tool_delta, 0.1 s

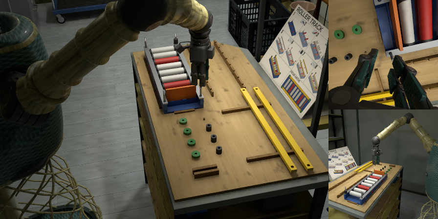R 89 833 1306, 0 100 0, 32 0 95, 32. Base. Camera 989, -3 60 80, 100 5 0

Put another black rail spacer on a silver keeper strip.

R475456518501500500500 B500500500
